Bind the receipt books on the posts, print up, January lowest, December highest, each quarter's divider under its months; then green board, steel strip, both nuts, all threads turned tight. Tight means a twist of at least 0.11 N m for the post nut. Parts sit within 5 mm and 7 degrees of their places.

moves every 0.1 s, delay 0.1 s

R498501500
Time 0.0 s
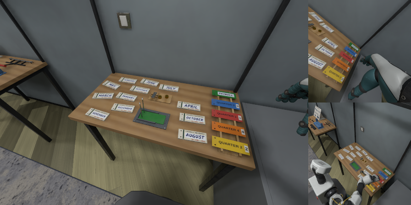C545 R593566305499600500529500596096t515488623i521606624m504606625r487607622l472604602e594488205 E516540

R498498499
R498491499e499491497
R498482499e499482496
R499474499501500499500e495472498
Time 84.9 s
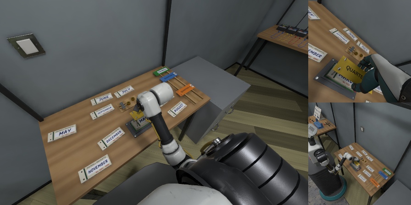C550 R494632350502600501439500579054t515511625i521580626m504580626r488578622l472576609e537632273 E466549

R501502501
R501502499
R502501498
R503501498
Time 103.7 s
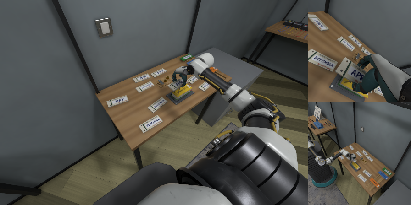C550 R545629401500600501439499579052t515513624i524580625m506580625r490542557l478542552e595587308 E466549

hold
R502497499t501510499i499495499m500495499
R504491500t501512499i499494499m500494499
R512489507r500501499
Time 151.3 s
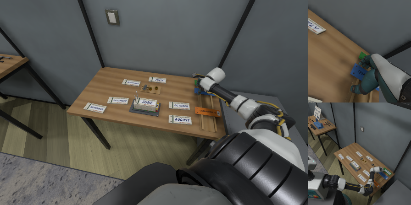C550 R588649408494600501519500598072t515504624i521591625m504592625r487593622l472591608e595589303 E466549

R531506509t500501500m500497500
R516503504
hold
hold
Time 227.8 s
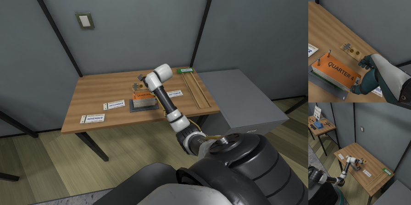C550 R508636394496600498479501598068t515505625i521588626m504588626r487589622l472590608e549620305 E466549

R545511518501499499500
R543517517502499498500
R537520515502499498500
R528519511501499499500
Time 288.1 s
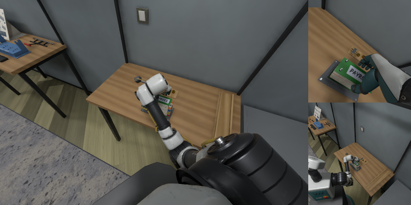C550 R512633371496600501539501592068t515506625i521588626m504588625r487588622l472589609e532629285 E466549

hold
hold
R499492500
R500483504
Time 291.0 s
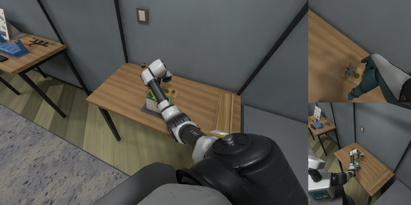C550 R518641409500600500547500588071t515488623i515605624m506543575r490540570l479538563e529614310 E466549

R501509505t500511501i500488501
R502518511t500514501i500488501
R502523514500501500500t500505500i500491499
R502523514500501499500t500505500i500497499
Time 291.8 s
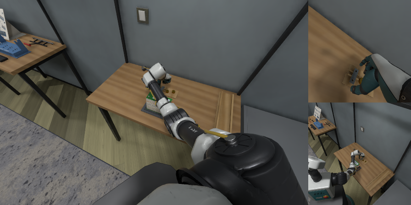C550 R519651415501600500548500588047t515504624i515589625m506544574r490541566l478539559e526611313 E466549

hold
hold
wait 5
R501507498
R502514499500501501500
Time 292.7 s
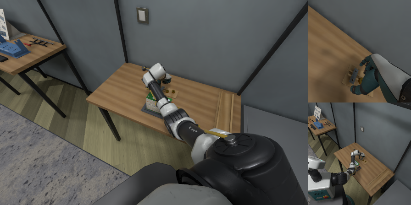C550 R519651415501600500548499588047t515504624i515589625m506544574r490541566l478539559e526611313 E466549

R502518499
R501516498t500506500i500494500
R500511498t500502500i500498500
Rt500506500i500494500m500500499r500500498l501500499
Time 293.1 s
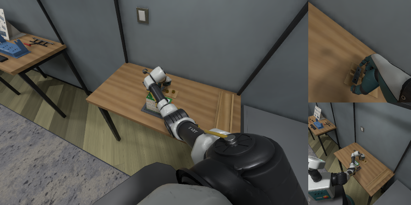C550 R520658415500600500549500587042t515508624i515586625m506544574r490541566l478539559e526611313 E466549

R499500498t500504500i500495500m500500501r500499500l501500500
Rm500500501
Rt500504500i500495500m500500501r500500501l500500501
Rt500499500i500499500
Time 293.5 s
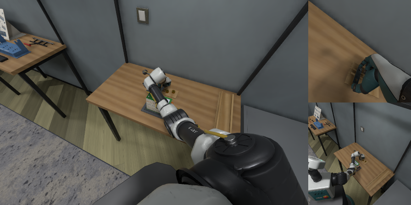C550 R520658416500600500549500587038t515510624i515581626m506544574r490540566l479539560e526611313 E466549

Rt500504500i500495500m500500499r500501499l500500499
R500499498t500507500i500493500m500500497r500500497l501500497
R500496498
R500491498t501508499i501493499m500500497r500500497l501500497
R500485498t501508499m500500497r500500497
R500483498m500500497l500500498
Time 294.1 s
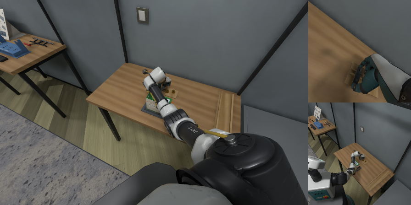C550 R520656416500600500549500587036t515512624i515580626m506544571r490540563l479539556e526611313 E466549

R500488498m500500497r500500497l500500498
hold
R500499498i500492500m500500497r500501498l500501498
R500499498
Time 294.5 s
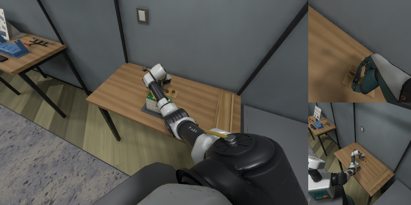C550 R520652416500600500549500587036t515512624i515581625m506544568r490540560l479539554e526611313 E466549

hold
R499494494t500507500m500501498r500501499l500501499
R497485488500499499500
R493472481
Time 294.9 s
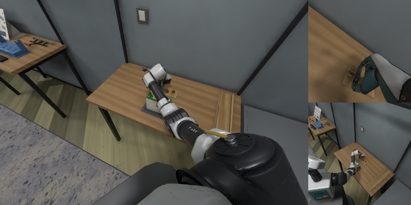C550 R519651415500600500549500587036t515512624i515580626m506544565r490541559l478541552e527612312 E466549

R490461475500498499500r500501499
R489454470500498499500
R488452467500498499500
R486460463499498499500
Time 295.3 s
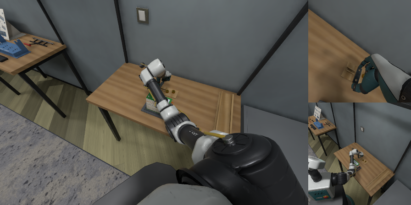C550 R516635405501600501547499588036t515511624i515580626m506545564r490542558l478541552e527615309 E466549

R483471457499498499500
R481483450499497499500
R479493445
R481501450499498500500
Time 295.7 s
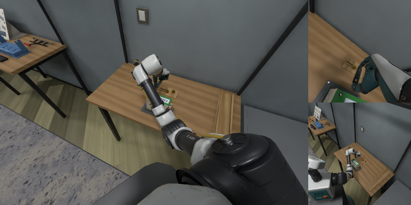C550 R510624388502600501544498590036t515511624i515580626m506545564r490542558l478541552e521621300 E466549

R484507461
R490508476499499499500
R495505488
hold
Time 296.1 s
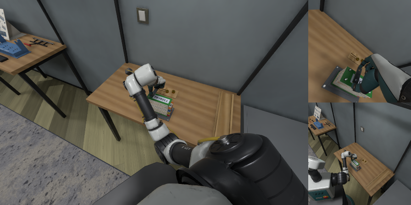C550 R504626375503600500543499590036t515511624i515580626m506545564r490542558l478541552e516625290 E466549

hold
hold
hold
R498500499
R498501499
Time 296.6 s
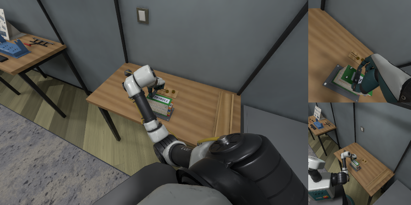C550 R504626375503600499543499590036t515511624i515580626m506545564r490542558l478541552e516625291 E466549

hold
hold
hold
R494501501501499499500
R489502504
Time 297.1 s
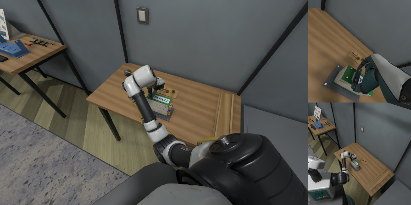C550 R504627375503600500543499590036t515511624i515580626m506545564r490542558l478541552e515625290 E466549

R485502505500499498500
R487502504t499508499
R491503502
R497506500
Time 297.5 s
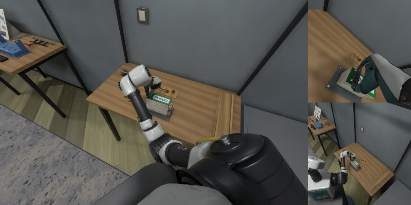C550 R499627377505600500542498591036t515512624i515580626m506545564r490542558l478541552e511623291 E466549

R500507499
R500507498
R499505498
hold
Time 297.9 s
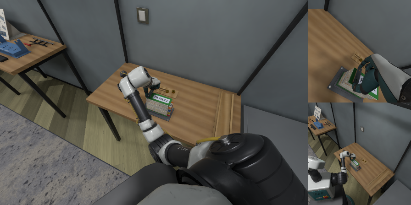C550 R499630378505600500542498591036t514512624i515580626m506545564r490542558l478541552e511624290 E466549

hold
hold
hold
hold
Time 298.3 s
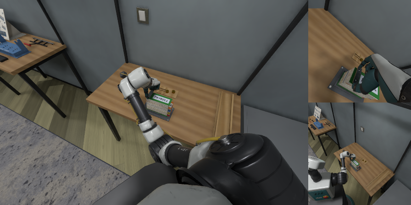C550 R499630378505600500542498591036t514512624i515580626m506545564r490542558l478541552e512624290 E466549

R500500498
Rt502508500
hold
hold
R500505498500499499500
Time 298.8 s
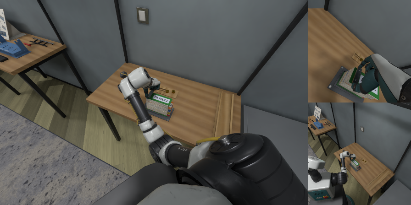C550 R499630377505600500542498591036t515512624i515580626m506545564r490542558l478541552e512624290 E466549

R500510498
R500509498
Rt499508499
hold
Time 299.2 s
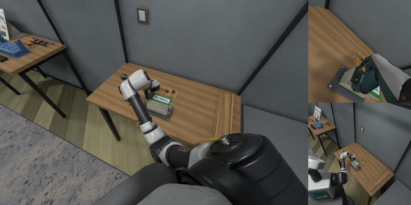C550 R499633377506600500541498591036t516512624i515580626m506545564r490542558l478541552e513624289 E466549

hold
R500499499
R500498499
hold
R499500498
R499501498
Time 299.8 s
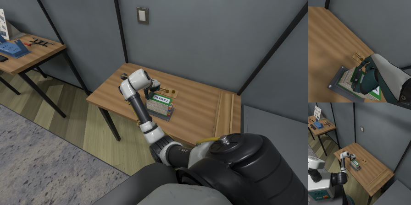C550 R499632377506600500541498591036t516511624i515580626m506545564r490542558l478541552e513624289 E466549

R499502498
hold
hold
hold
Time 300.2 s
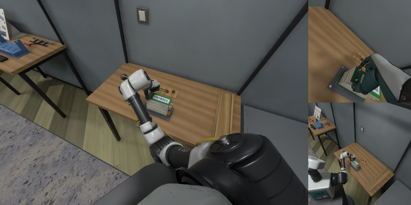C550 R499633377506600500541498591036t515512624i515580626m506545564r490542558l478541552e512624289 E466549

Rt498507500
hold
R500499498
R500498498
R501499499
hold
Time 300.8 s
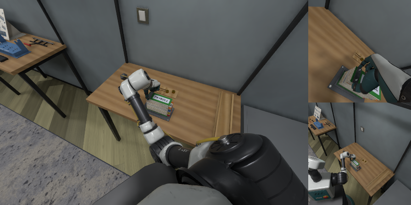C550 R499632377506600500541498591036t515511624i515580626m506545564r490542558l478541552e513624289 E466549

R500501499
R498501499
R498501498
R498500497
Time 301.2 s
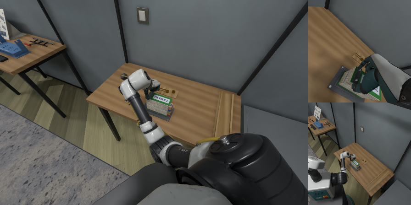C550 R499633378506600500541498591036t514511624i515580626m506545564r490542558l478541552e512624289 E466549

R500501497t501509499
R501501497
hold
R501500499
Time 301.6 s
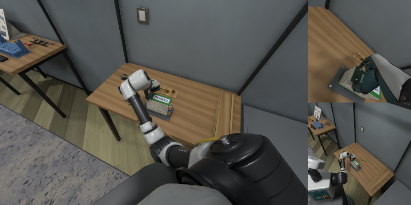C550 R499633377506600500541498591036t515512624i515580626m506545564r490542558l478541552e513624289 E466549

R500501499
R499501499
hold
Rt499508500i501493499
hold
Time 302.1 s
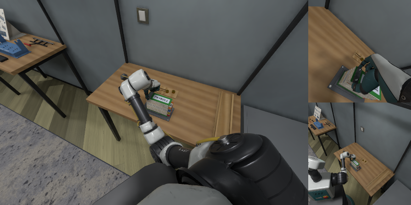C550 R499633377506600500541498591036t515512624i515580626m506545564r490542558l478541552e513624289 E466549

hold
Rt500504500i500496500
R499501499500501500500t501500500i499500501
Rt501498500i500502500
Rt500496500i500504500
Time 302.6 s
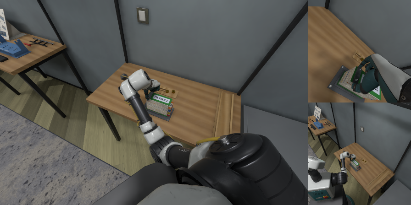C550 R499633378506600499542498591038t515511624i515581626m506545564r490542558l478541552e512624289 E466549

R500500498t500492500i500509500m500499502r500500502l500500502
Rt500494500i500508500m500499505r500500503
Rt500497500i500504500m500500506r500499504l501498505
R500494499m500500506r500500504
